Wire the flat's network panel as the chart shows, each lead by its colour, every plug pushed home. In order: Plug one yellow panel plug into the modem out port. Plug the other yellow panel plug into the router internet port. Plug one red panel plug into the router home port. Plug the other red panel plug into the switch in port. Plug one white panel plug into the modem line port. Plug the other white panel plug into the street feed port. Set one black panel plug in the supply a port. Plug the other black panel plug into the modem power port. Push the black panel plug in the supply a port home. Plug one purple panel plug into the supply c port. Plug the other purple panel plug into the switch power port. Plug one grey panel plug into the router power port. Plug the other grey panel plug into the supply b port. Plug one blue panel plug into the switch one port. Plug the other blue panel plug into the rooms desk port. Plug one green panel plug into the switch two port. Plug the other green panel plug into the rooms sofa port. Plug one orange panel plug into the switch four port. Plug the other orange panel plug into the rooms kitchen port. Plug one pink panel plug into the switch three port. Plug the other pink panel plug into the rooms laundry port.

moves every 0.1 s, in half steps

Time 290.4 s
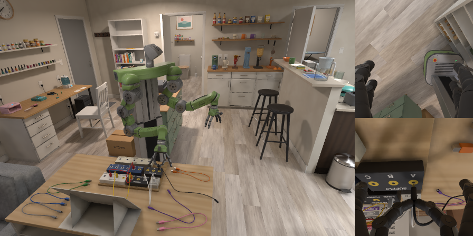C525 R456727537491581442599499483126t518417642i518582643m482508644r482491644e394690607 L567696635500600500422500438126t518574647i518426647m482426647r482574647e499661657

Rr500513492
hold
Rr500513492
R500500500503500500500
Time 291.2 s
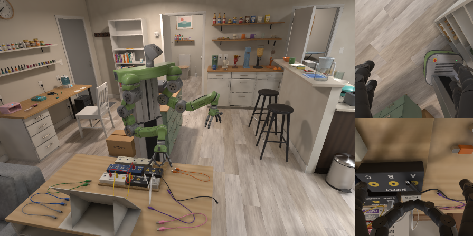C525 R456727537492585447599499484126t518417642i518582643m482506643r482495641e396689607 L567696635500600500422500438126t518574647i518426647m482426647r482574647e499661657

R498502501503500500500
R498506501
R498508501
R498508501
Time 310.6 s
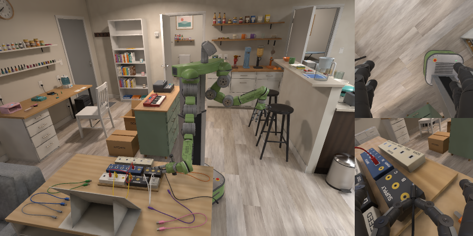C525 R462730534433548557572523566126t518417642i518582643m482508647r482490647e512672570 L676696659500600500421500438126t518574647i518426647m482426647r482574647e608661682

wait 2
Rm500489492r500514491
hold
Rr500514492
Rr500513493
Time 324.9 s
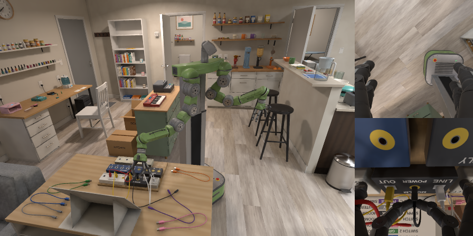C525 R421731517489577438599501484126t518417642i518582643m482510643r482492644e488680602 L676696660500600500421500438126t518574647i518426647m482426647r482574647e608661682

R501528504
R501530504
hold
R503530505
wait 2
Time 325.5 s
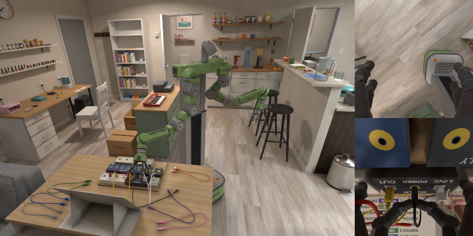C525 R421731517488577437599502484126t518417642i518582643m482510642r482492643e488680602 L676696660500600500421500438126t518574647i518426647m482426647r482574647e608661682

R503522505
R502516506
R501508504
R501502504
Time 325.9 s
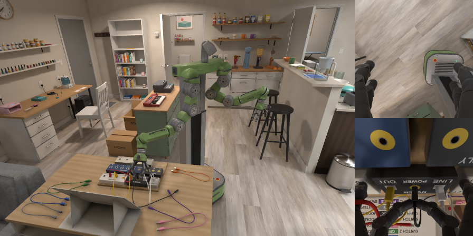C525 R421731517489578438599501484126t518417642i518582643m482510643r482492643e488680602 L676696659500600500421500438126t518574647i518426647m482426647r482574647e608661682

hold
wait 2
Rm500514499r500486499
Rm500512497r500488497
Rm500512496r500488497
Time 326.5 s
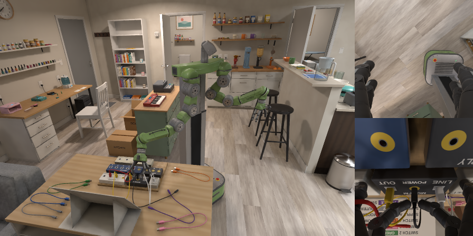C525 R421732517489579439599501484126t518417642i518582643m482517641r482484642e488680602 L676696659500600500421500438126t518574647i518426647m482426647r482574647e608661682

Rm500506500r500493500
Ri500500501m500500503r500499503
R501498502m500498504r500502503
Rm500497502
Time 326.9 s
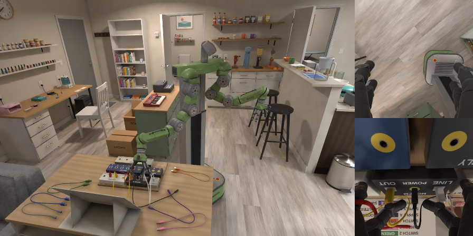C525 R421732517489579439599501484126t518417642i518583643m482522643r482479643e488680602 L676696659500600500421500438126t518574647i518426647m482426647r482574647e608661682

Ri500499500r500503501
hold
Rt500501500m500499500
hold
hold
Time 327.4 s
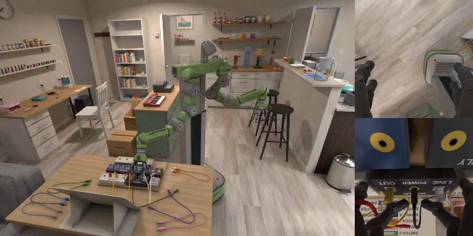C525 R421732517489579439599501484126t518418642i518582643m482519643r482482644e489680602 L676696659500600500421500438126t518574647i518426647m482426647r482574647e608661682

R503478518t500499500
R507456534
R510432552m500499502r500500501
R511416563
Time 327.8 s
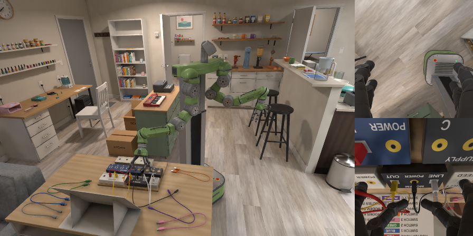C525 R422722525489578439599501484126t518417642i518582643m482519644r482482645e491680606 L676696659500600500421500438126t518574647i518426647m482426647r482574647e608661682

R511404563m500499503r500500502
R510398552
R507392530m500499501
R503388510
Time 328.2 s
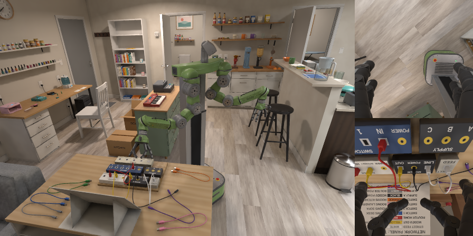C525 R424701533489578439599501483126t518417642i518582643m482518646r482482647e494676610 L676696659500600500421500438126t518574647i518426647m482426647r482574647e608661682

R498394501
R497406500
R500426500
R501446502
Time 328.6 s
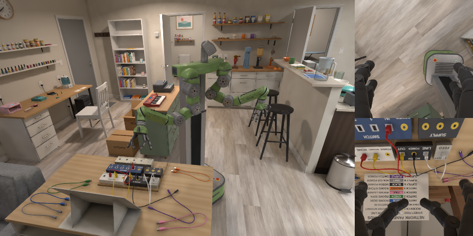C525 R424684533489578439599501483126t518417642i518582643m482518646r482482647e490669608 L676696659500600500421500438126t518574647i518426647m482426647r482574647e608661682

R501470502
hold
hold
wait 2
B500499500
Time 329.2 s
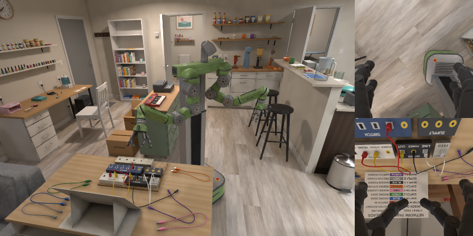C525 R424681533489578439599501484126t518417642i518582643m482518646r482482647e489667607 L676696659500600500421500438126t518574647i518426647m482426647r482574647e608661682

B498496500
B495489500
B490480500
R493502500 B486471500
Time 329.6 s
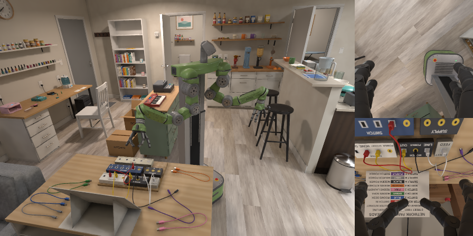C525 R421681532489578439599501484126t518417642i518582643m482518646r482482647e485667606 L673697658499600500421499438126t518574647i518426647m482426647r482574647e604661681

B483464500
B480457499
B477451499
B474446500
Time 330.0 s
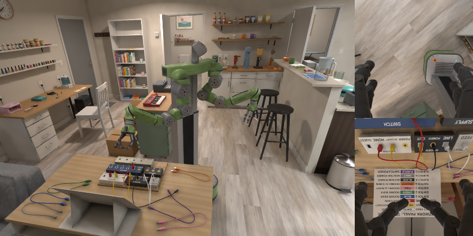C525 R401681528489578439599501483126t518417642i518582643m482518646r482482647e466667602 L653696654500600500421500439126t518574647i518426647m482426647r482574647e585661676

B472442500
B470438500
B470436499
B469435500
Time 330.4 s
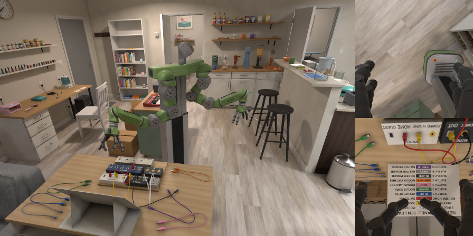C525 R374681522489578439599501484126t518417642i518582643m482518646r482482647e439667596 L626696648500600500421500438126t518574647i518426647m482426647r482574647e558661670

B469435500
B470436500
B472439499
B473443499
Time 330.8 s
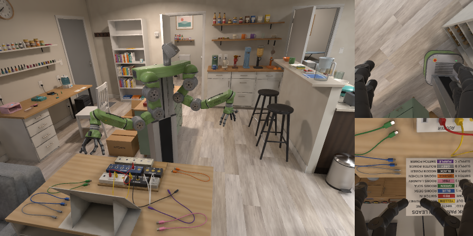C525 R345681516489579439599501483126t518417642i518582643m482518646r482482647e411667590 L597696641500600500421500439126t518574647i518426647m482426647r482574647e530661664

B475448500
B477453500
B480459500
B484466500
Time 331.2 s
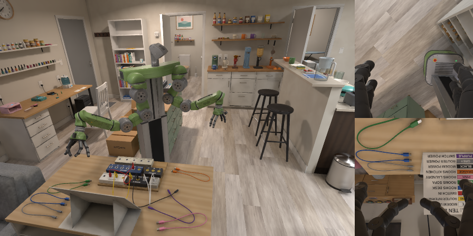C525 R323681511489579439599501483126t518417642i518582643m482518646r482482647e389667585 L576696636500600500421500439126t518574647i518426647m482426647r482574647e509661659

B488474500
B492482500
B496491499
hold
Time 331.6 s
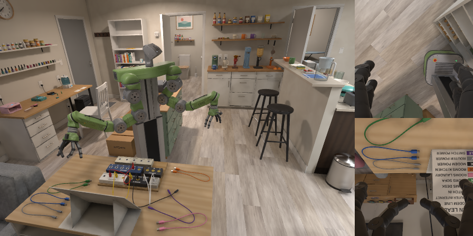C525 R314682509489579439599500483126t518417642i518582643m482518646r482482647e380667583 L567695634500600500421500439126t518574647i518426647m482426647r482574647e500661657

hold
hold
hold
hold
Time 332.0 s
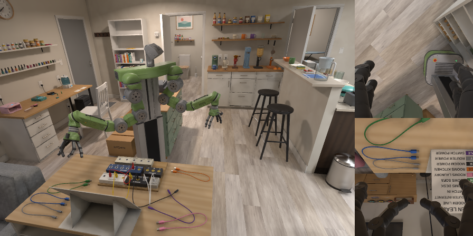C525 R316681510489578439599501483126t518417642i518582643m482518646r482482647e380667583 L568696634500600500421500439126t518574647i518426647m482426647r482574647e500661657

hold
hold
hold
hold
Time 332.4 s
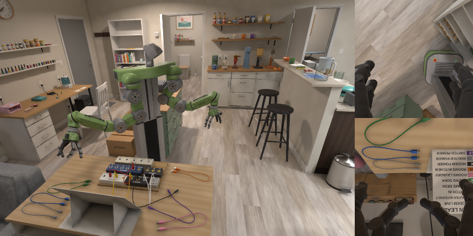C525 R315681509489579439599501483126t518417642i518582643m482518646r482482647e380667583 L567696634500600500421500439126t518574647i518426647m482426647r482574647e500661657

R506480498
R511462492
R529448479498508504500
R550446464497516510500
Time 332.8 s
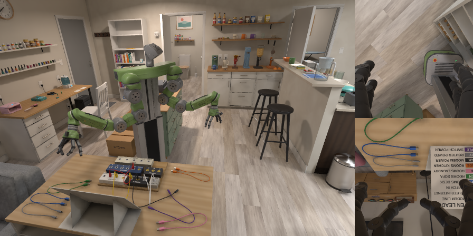C525 R317675507487578439598502481126t518417642i518582643m482518646r482482647e381665582 L567696634500600500421500439126t518574647i518426647m482426647r482574647e500661657

R578448447494522512500
R599454436491526511500
R615468435491528509500
R618478438493526505500
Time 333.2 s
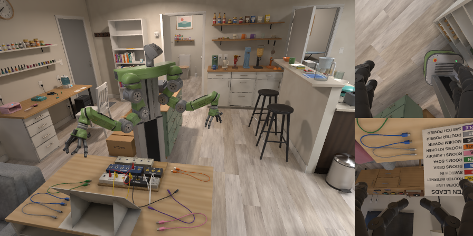C525 R336666495470574439593508464126t518417642i518582643m482518646r482482647e393667580 L568696634500600500421500439126t518574647i518426647m482426647r482574647e500661657

R620490444496522498500
R620496448497520492500
R624504453501518487500
R625508458504516485500
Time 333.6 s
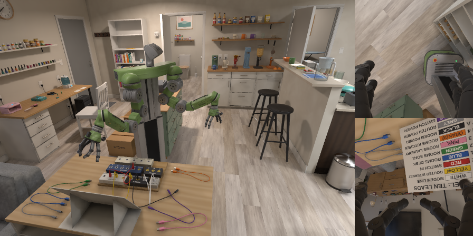C525 R361665484463574443586504450126t518417642i518582643m482518646r482482647e402667577 L568696634500600500421500439126t518574647i518426647m482426647r482574647e500661657

R626514464506514481500
R626518469509512479500
R626520474511512475500
R625524479513512471500
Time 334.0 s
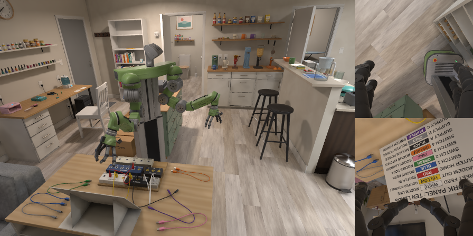C525 R387669478469582452581496441126t518417642i518582643m482518646r482482647e408661571 L568696634500600500421500439126t518574647i518426647m482426647r482574647e500661657

R624528485516512467500
R625530489520510463500e527472459
R623534493524508461500e521474453
R623536496527508459500
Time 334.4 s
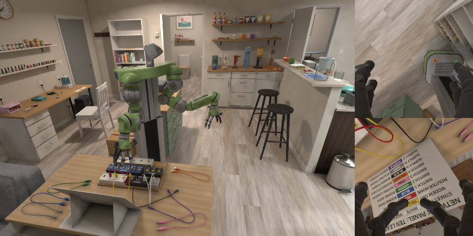C525 R414676475486593466574487434126t518417642i518582643m482518646r482482647e414655564 L568696634500600500421500439126t518574647i518426647m482426647r482574647e500661657

R622540501531510453500
R620544505536510450500
R617546509540510446500
R614550512542510443500
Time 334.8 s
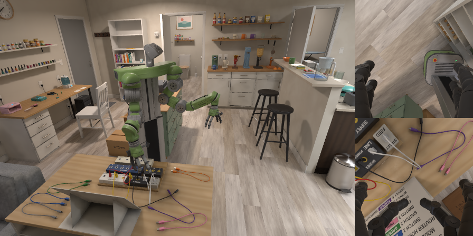C525 R440685477515598490563482424126t518417642i518582643m482518646r482482647e417647556 L568696634500600500421500439126t518574647i518426647m482426647r482574647e500661657

R606552515546510440500
R598552516549510438500e495510445
R585550515552508438500e494532440
R573550516551508441500e492542441
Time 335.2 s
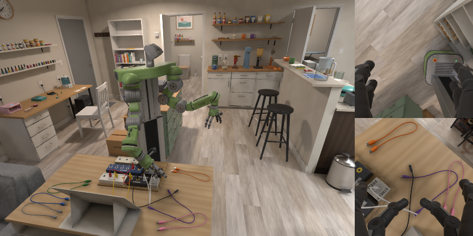C525 R462696481553583520552488415126t518417642i518582643m482518646r482482647e417648545 L568696634500600500421500439126t518574647i518426647m482426647r482574647e500661657

R559542514548508446500e493536446
R549540514542508453500e495538455
R545538515530506466500e503540473
R542538517516506481500e509536491
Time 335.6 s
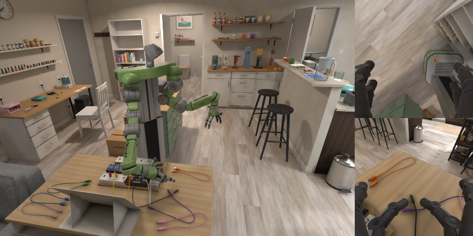C525 R474704484575554539546500411126t518417642i518582643m482518646r482482647e417655536 L567696634500600500421500439126t518574647i518426647m482426647r482574647e500661657

R533532516504504492500
R522524514
R511514509
hold
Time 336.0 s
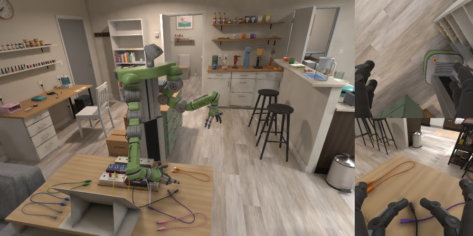C525 R480709487577550539545500410126t518417642i518582643m482518646r482482647e419659537 L568696634500600500421500439126t518574647i518426647m482426647r482574647e499661657

R498498501
hold
R498498501
R500508503 L500508503
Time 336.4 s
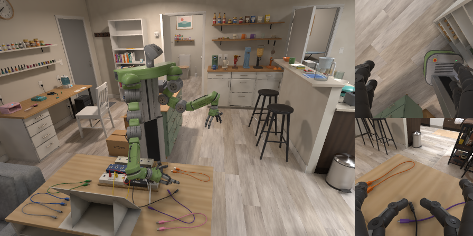C525 R480709487577550538544500410126t518417642i518582643m482518646r482482647e419659537 L568696634500600500421500439126t518574647i518426647m482426647r482574647e500661657

R500522503e502522496 L500524503e502524499
R500540503e500540497 L500542503e502542499
R500552503e500550497 L498554501e502554499
R498554501e501548494 L498554501e502554499
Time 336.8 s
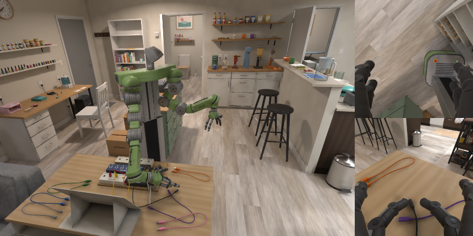C525 R480717487577550538544500410126t518417642i518582643m482518646r482482647e419665537 L568704634500600500421500439126t518574647i518426647m482426647r482574647e500669657

R498552501e501548494 L498554501e500554500
R500548503e500550497 L500550503e502550499
R500538503e500548500 L500540503e502542499
R500522503e500538500 L500524503e502528499
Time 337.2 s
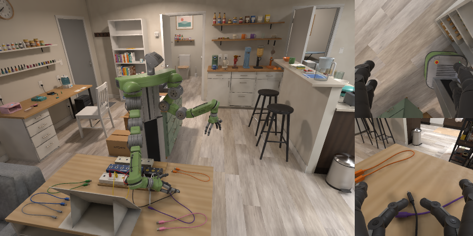C525 R480727487577550538544500410126t518417642i518582643m482518646r482482647e419675537 L568714634500600500421500439126t518574647i518426647m482426647r482574647e499679657

hold
hold
R500498503
hold
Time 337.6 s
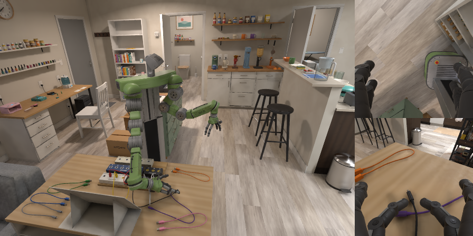C525 R480728487577550538544500410126t518417642i518582643m482518646r482482647e419678537 L567715634500600500421500439126t518574647i518426647m482426647r482574647e499680657

hold
R506510508500502500500
R514522512500504500500
R521536519498506501500
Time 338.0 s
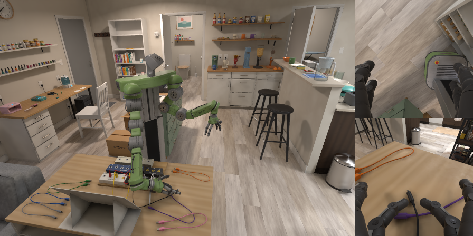C525 R481731488578550537543500410126t518417642i518582643m482518646r482482647e420680538 L568715634500600500421500439126t518574647i518426647m482426647r482574647e500680657

R524542520498506501500
R516544516
R506538508500502500500
R500528503
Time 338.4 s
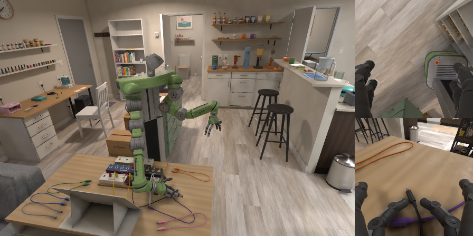C525 R484740491579551535541500409126t518417642i518582643m482518646r482482647e421684541 L568715634500600500421500439126t518574647i518426647m482426647r482574647e500680657

R498520501
R498510501
hold
Rr500501500
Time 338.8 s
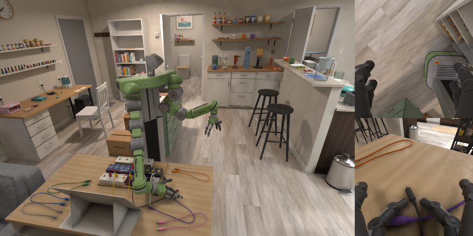C525 R484742490579551535541500409126t518417642i518582643m482518646r482482646e421684540 L568715635500600500421500439126t518574647i518426647m482426647r482574647e500680657

hold
Rm500490500r500510500
Rm500482497r500518497
R500504503
hold
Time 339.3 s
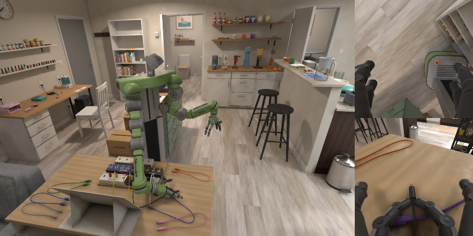C525 R484742490579551535541500409126t518417642i518582643m482508646r482489647e421684540 L567715634500600500421500439126t518574647i518426647m482426647r482574647e500680657

Rr499509498
Rr499509497
Rr499508498
Rr499508498
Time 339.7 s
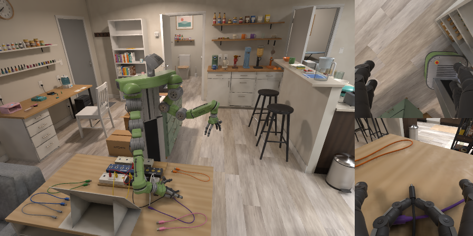C525 R484742490579551535541500409126t518416642i518582643m482507646r482488648e421683539 L567715634500600500421500439126t518574647i518426647m482426647r482574647e500680657

Rm501492497r499507498
Rm501492497r498507498
Rm501493497r498506498
Rm501493497r498506498
Rm501493497r498505499
Rm500486491r500513494
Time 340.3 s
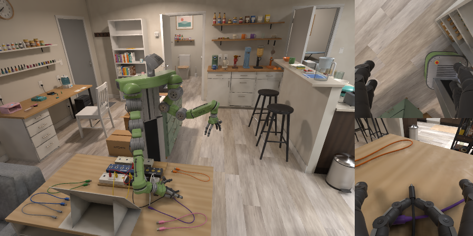C525 R484742490579551535541500409126t518416642i518582643m482507646r482488648e421683539 L567715634500600500421500439126t518574647i518426647m482426647r482574647e500680657

Rm500485490r500520489
Rm500486491
Rm500487493
Rr500518491
